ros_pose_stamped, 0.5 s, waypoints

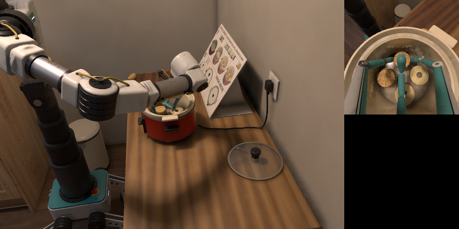R 490 -109 77, -32 37 -87, 94 22 -25, 61, tips 0 -33 201, 29 19 201, 38 -22 122. Camera 456 -1147 807, 6 81 -58, 99 -13 -9
pose: {position: {x: 0.4904, y: -0.1087, z: 0.0771}, orientation: {x: -0.622, y: -0.741, z: -0.042, w: 0.248}}
gripper: {position: 0.0612}
thumb: {thumb_x: 0.0000, thumb_y: -0.0328, thumb_z: 0.2008}
index: {index_x: 0.0286, index_y: 0.0193, index_z: 0.2011}
middle: {middle_x: 0.0379, middle_y: -0.0220, middle_z: 0.1224}

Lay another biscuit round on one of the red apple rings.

pose: {position: {x: 0.4900, y: -0.1072, z: 0.0744}, orientation: {x: -0.623, y: -0.741, z: -0.044, w: 0.247}}
gripper: {position: 0.0667}
thumb: {thumb_x: 0.0000, thumb_y: -0.0408, thumb_z: 0.2008}
index: {index_x: 0.0356, index_y: 0.0233, index_z: 0.2011}
middle: {middle_x: 0.0383, middle_y: -0.0214, middle_z: 0.1223}
